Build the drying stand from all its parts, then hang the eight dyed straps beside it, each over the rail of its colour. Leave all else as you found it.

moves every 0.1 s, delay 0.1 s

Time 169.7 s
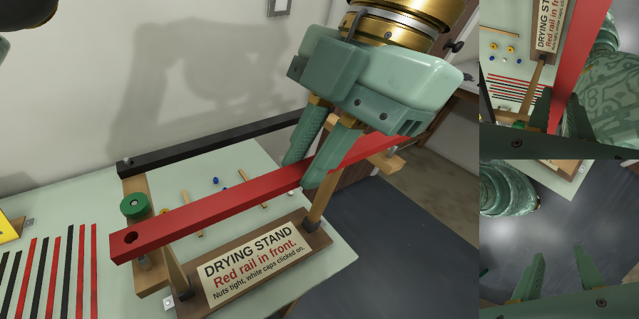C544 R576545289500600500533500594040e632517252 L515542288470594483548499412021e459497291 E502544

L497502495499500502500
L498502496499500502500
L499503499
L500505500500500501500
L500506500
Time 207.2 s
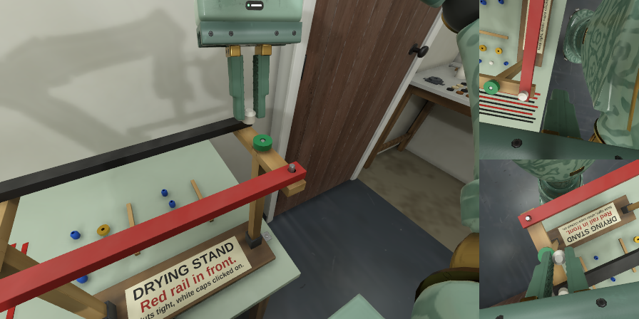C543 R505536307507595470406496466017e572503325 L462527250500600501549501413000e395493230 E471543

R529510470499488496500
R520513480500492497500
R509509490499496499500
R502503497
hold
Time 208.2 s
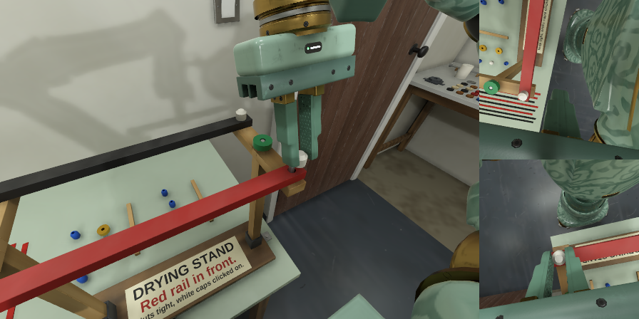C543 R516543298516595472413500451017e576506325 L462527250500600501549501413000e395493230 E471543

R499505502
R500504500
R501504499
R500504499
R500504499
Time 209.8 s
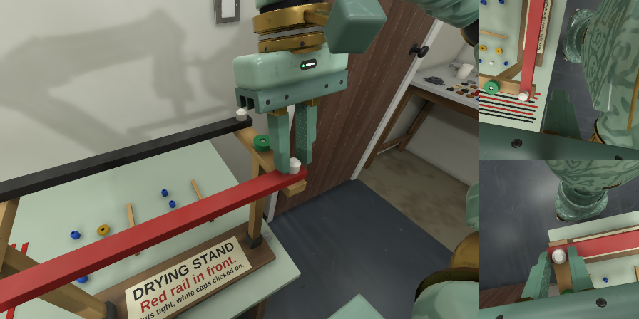C543 R515545298510597480413499451024e578507324 L462527250500600501549501413000e395493229 E471543

R500494500513500507500
R500494500513500507500
R500495500511500506500
hold
R500499500
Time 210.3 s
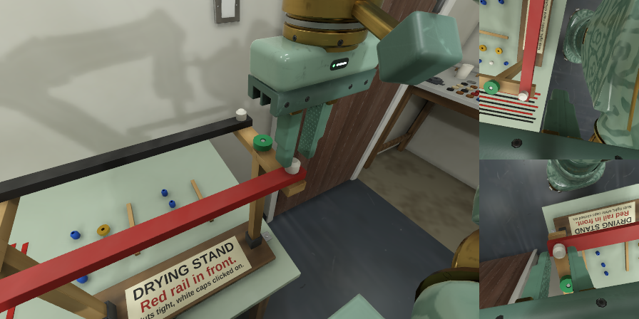C543 R515542299498600502413499451024e582504322 L462527250500600501549501413000e395493230 E471543

hold
R500500500500500500476
hold
hold
hold
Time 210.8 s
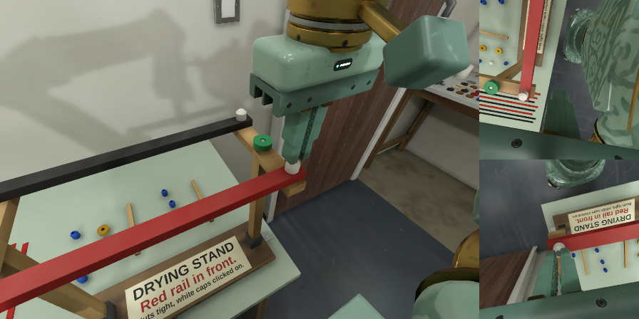C543 R515542299498600502413499451000e582504322 L462527250500600501549501413000e395493230 E471543

R500501499
R500504499
R500505499
R501506500
R501507500
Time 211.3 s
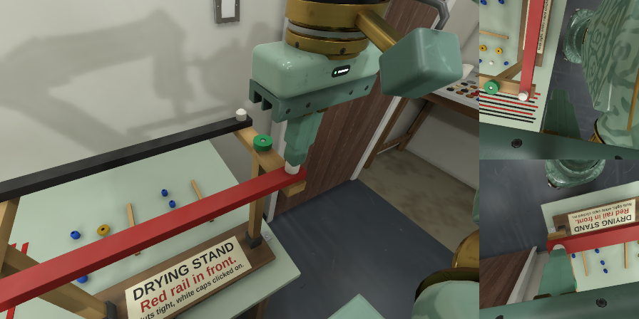C543 R515543298498600502413499451000e582505322 L462527250500600501549501413000e395493230 E471543

R500509501
R500510501
R500512501
R500512502
hold
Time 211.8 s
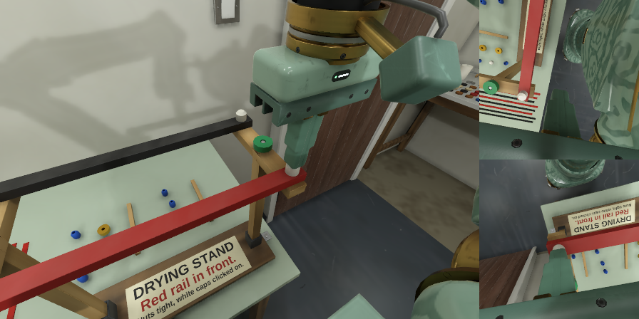C543 R515544298498600502413499451000e582506323 L462527250500600501549501413000e395493230 E471543

hold
R499503504
R499494504e500494497 L498500503
R499485503e500490494 L486504507500499499500
R500477499 L473510510500498498536
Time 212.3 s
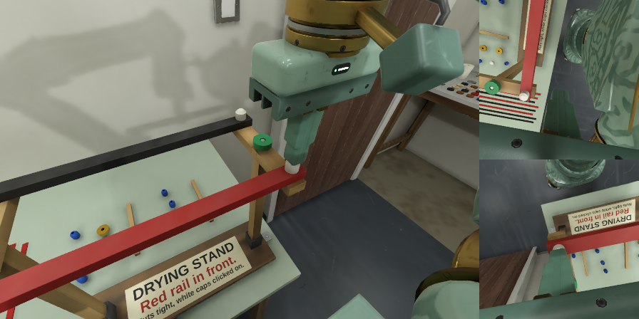C543 R515541299498600502413499451000e582503321 L460528251501600501549500413000e393494228 E471543

R499472499 L461514514500498498500
R499470501 L455515517500498498500
R500474500 L454518518500498498500
R501480498 L455521519500498499500
R500489498 L458526519500499499500
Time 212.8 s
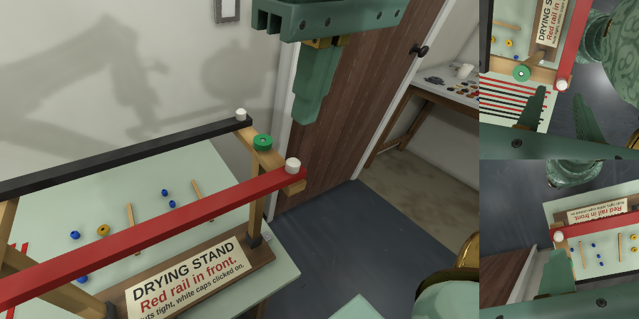C543 R515527298498600502413499451000e581497317 L436537260505600501553498415036e381506216 E471543

L461530521
L465534523
L469536524500499500500
R501500500 L473538526
L477540528
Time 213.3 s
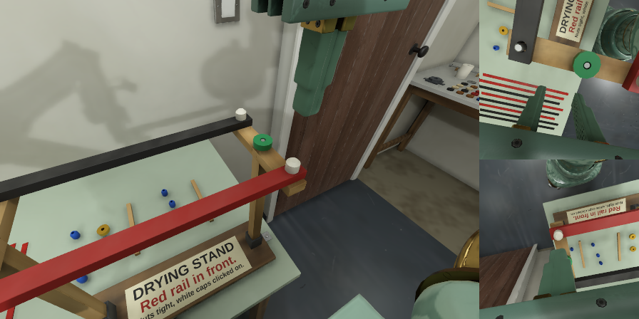C543 R515526298498600502413499451000e581496317 L417556272507600500554496416036e375518212 E471543

L480542528
L482543528501501501500
L483543528
L484544527500501501500
L486545527500502502500
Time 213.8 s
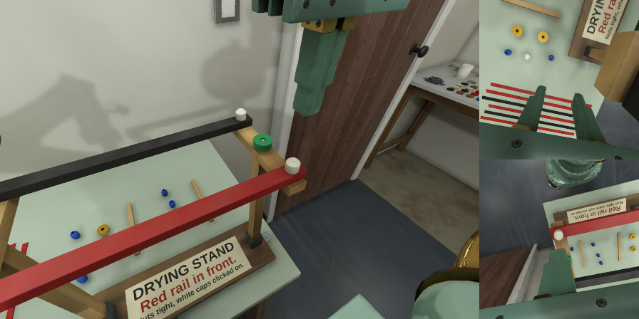C543 R515526298498600502413499451000e581496317 L406580287506600499553496415036e375528220 E471543

L488547526
L489548524502501502500
L489548523502501503500
L490549522502502503500
L492548520
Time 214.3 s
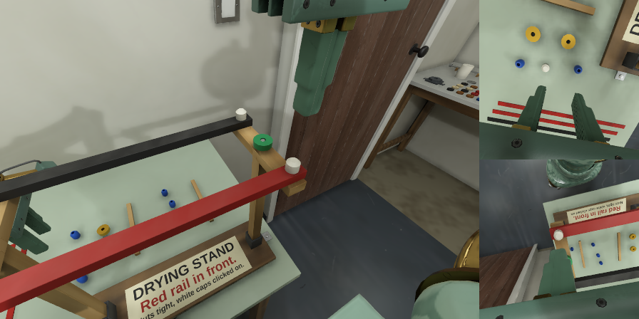C543 R515526298498600502413499451000e581496317 L399606300502600499551498414036e378541230 E471543

L495542514501501502500
L497533508
L499518504
hold
hold
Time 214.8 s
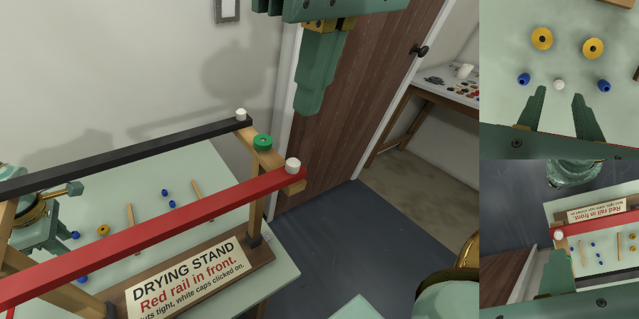C543 R515526298498600502413499451000e581496317 L397621304500600500550500413036e381548235 E471543

hold
L500515500501500500500
L500529499502500500500
L500526499
L500515499
L500508499
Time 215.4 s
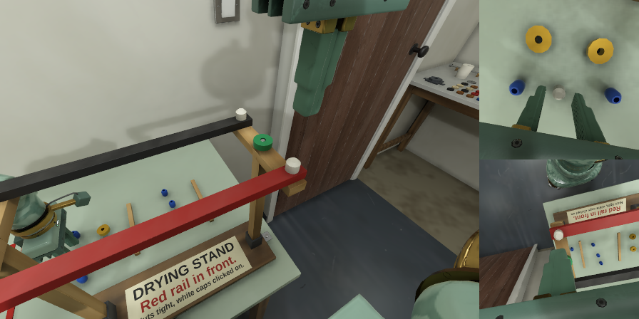C543 R515526298498600502413499451000e581496317 L397631304500600501550501413036e382554235 E471543

L500504500
hold
hold
L500499499500500500464
hold
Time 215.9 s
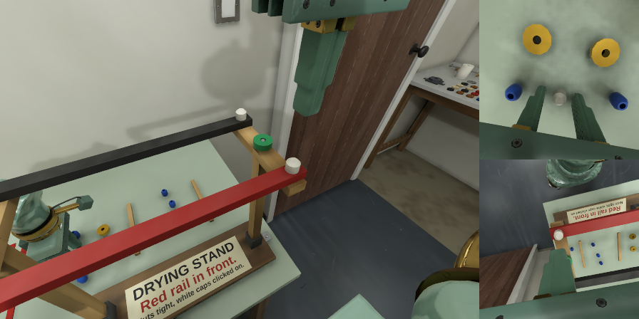C543 R515526298498600502413499451000e581496317 L397632304500600502550501413036e382555235 E471543

hold
hold
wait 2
E508500
E530500
E562500
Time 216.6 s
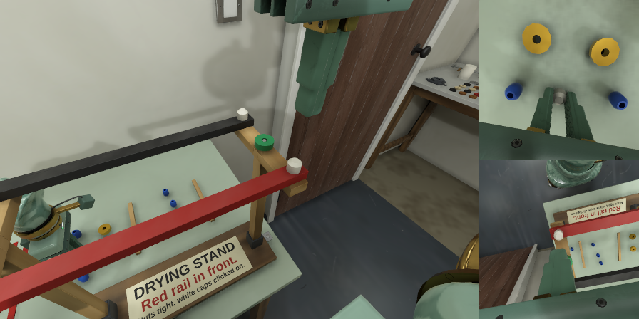C543 R518526298498600502411499454000e584496314 L400632307500600502546501411017e382555239 E474543

E595501
E619501
E629501
E624501
E603501
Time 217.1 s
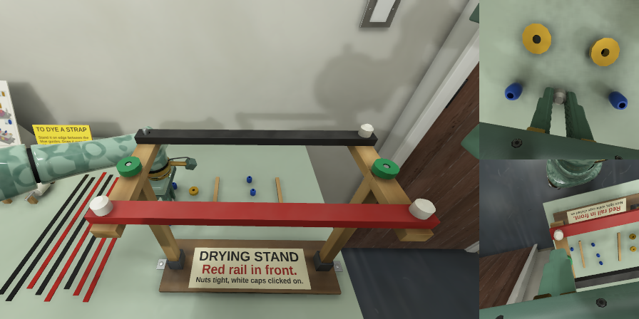C543 R554526276499600503401499513000e618496252 L462632350501600501488501401017e409555304 E508543

E569501
hold
hold
hold
hold
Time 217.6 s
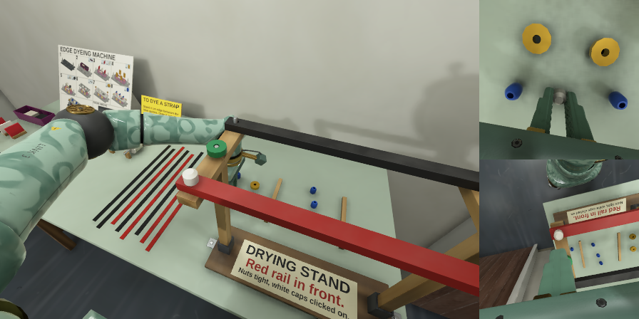C543 R563526262500600503407499536000e620496223 L492632356501600501465501406017e429555324 E522543

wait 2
L500497500
L501485499500501500500
L501470499500503500500
L502458498499506501500
L503452497499510501500
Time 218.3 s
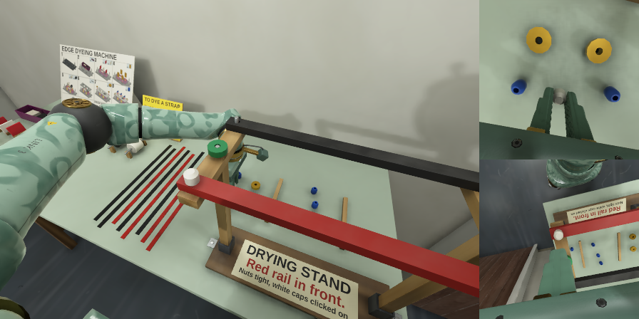C543 R563526262500600503407499536000e620496223 L492623356501600501462501408017e428548325 E522543

L504450495500513501500
L504450493500514500500
L503451491499515500500
L503451490499516500500
L504451489500516500500
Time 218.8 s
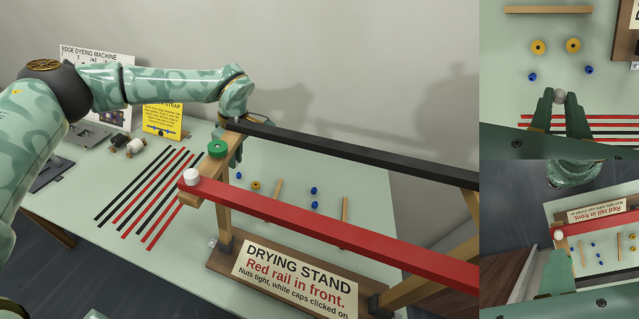C543 R563526262500600503407499536000e620496223 L494596353501600500439501420017e427532324 E522543

L504451489500516500500
L503451487500516501500
L503451486500516500500
L503452486501517500500
L502453485501517500500
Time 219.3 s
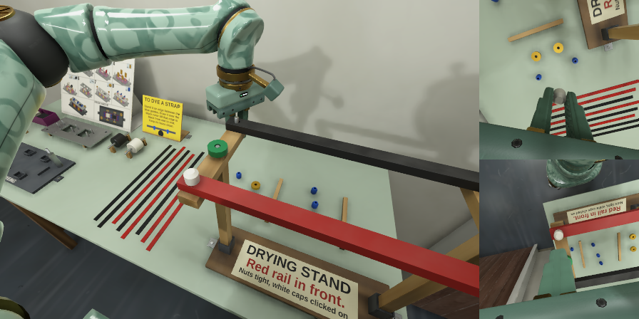C543 R563526262500600503407499536000e620496223 L496569346501600501418502443017e427516321 E522543

L501453482500517500500
L500454480500517500500
L499459476500517501500
L498465473500516501500
L498479476499512501500
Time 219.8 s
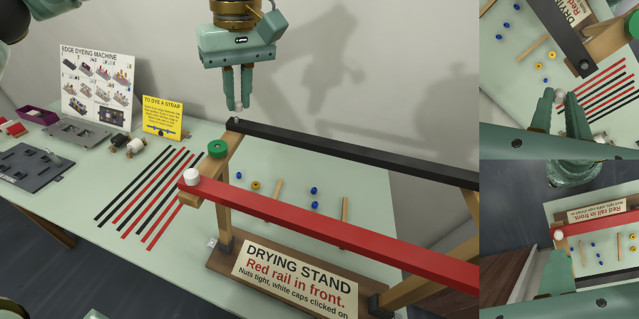C543 R563526262500600503407499536000e620496223 L497545335501600502404502473017e427502315 E522543

L498494482499508501500
L498500491499505500500
hold
hold
hold
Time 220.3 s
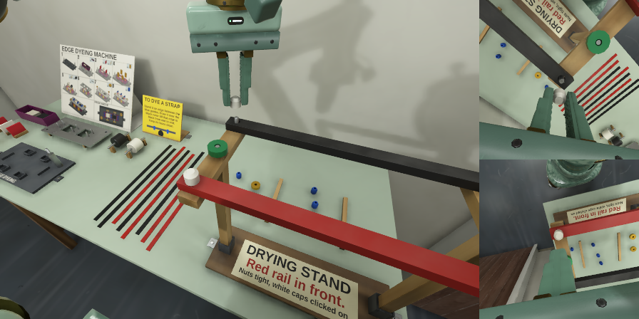C543 R563526262500600503407499536000e620496223 L496541328501600500401501484017e426501314 E522543

L501504493500499501500
L501507487499498501500
L501506490
L500504496
L500504499
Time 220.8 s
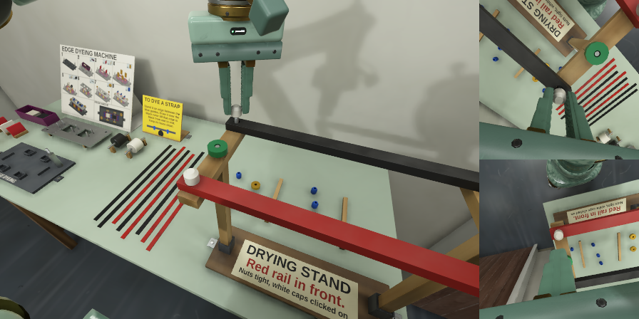C543 R563526262500600503407499536000e620496223 L497544325500600500402500482017e426502315 E522543

L500505500
L500504500
L499503500
hold
L500501499
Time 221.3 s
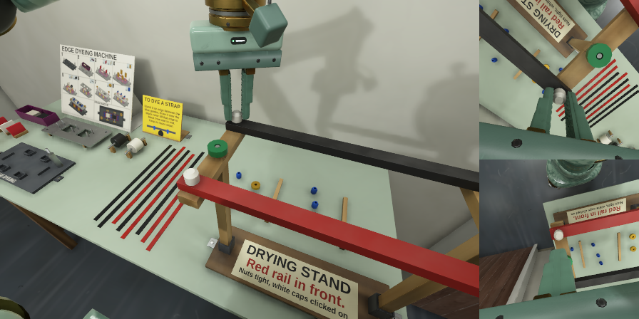C543 R563526262500600503407499536000e620496223 L497546325500600500402500482017e425504316 E522543

hold
hold
L500500500500500500510
L500500500500500500507
hold
hold
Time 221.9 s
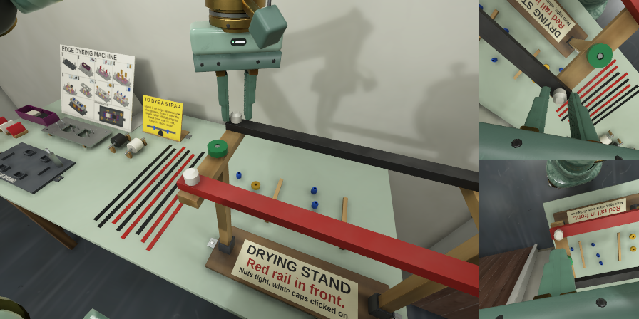C543 R563526262500600503407499536000e620496223 L497546325500600500402500482024e426504316 E522543

L499498499
L499493499
L500488500
L500490500
hold
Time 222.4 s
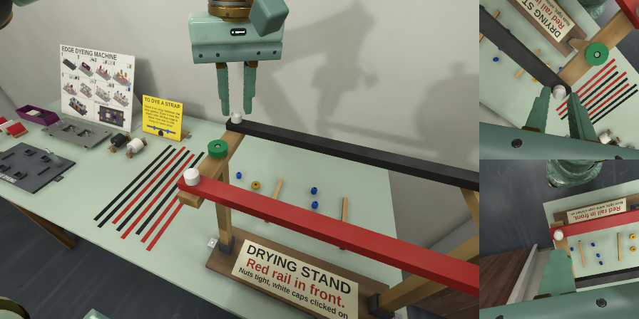C543 R563526262500600503407499536000e620496223 L497543325500600500402500482024e426502315 E522543

hold
L500500499500500500476
hold
hold
hold
hold
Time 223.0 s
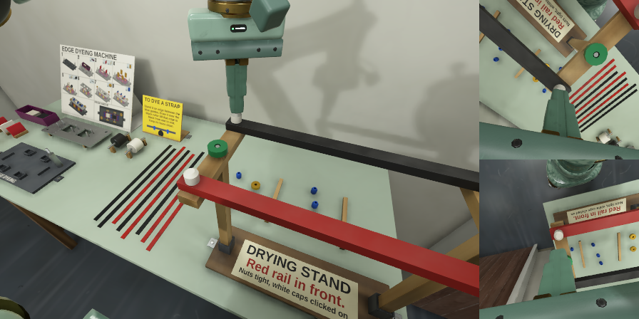C543 R563526262500600503407499536000e620496223 L497543325500600500402500482000e426502315 E522543

L499502500
L500505500
L500506500
L500507501
L500510501
L500512501
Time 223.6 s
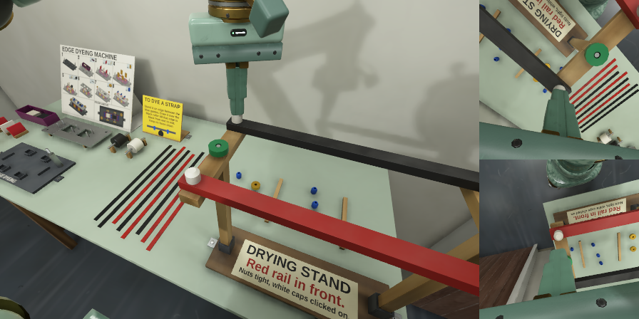C543 R563526262500600503407499536000e620496224 L497544326501600500402501482000e426503315 E522543

L499513501
L499514500
hold
hold
L498505498
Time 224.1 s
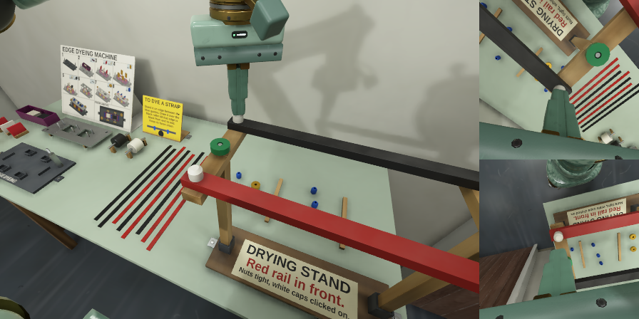C543 R563526262500600503407499536000e620496224 L497544326501600501402501482000e426503316 E522543

L497495496
L495483498499498501500
L493474501499494501500
L490481505499489501500
L487494508500484501500
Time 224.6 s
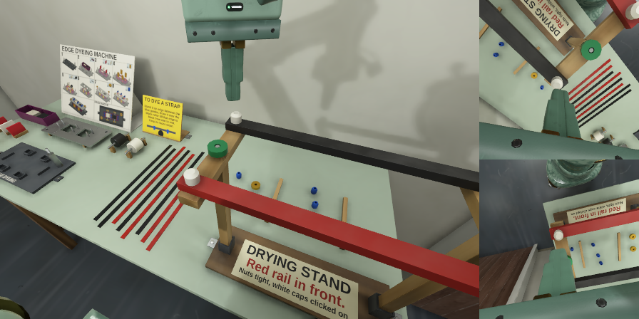C543 R563526262500600503407499536000e620496223 L494536326499600499404499473000e425498313 E522543

L486504510500482501500
L488509509500482500521
L489512507500482500500
L489514507500482500500
L490516507500482500500
